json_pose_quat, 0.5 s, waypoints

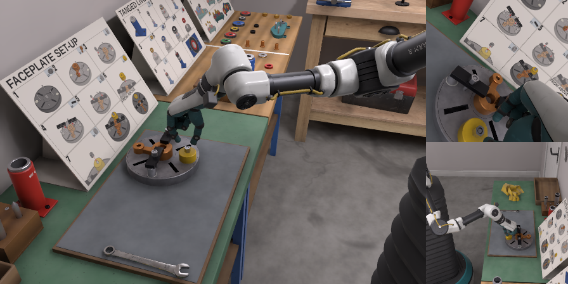R 438 -501 87, -1 -1 -100, 90 -43 0, 12, tips 15 28 124, 15 67 126, 6 43 74, -9 40 66, -21 39 59. Base. Camera 520 268 633, -15 -80 -58, -98 19 0
{"arm": {"position": [0.438, -0.501, 0.087], "rotation": [0.003, 0.847, 0.532, -0.007], "gripper": 0.012, "thumb": [0.015, 0.028, 0.124], "index": [0.015, 0.067, 0.126], "middle": [0.006, 0.043, 0.074], "ring": [-0.009, 0.040, 0.066], "little": [-0.021, 0.039, 0.059]}, "base": [0.000, 0.000, 0.000]}

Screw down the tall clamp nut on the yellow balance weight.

{"arm": {"position": [0.438, -0.491, 0.076], "rotation": [-0.001, 0.845, 0.535, -0.004], "gripper": 0.009, "thumb": [0.015, 0.029, 0.124], "index": [0.015, 0.066, 0.125], "middle": [0.006, 0.043, 0.075], "ring": [-0.010, 0.040, 0.066], "little": [-0.021, 0.039, 0.060]}, "base": [0.000, 0.000, -0.001]}
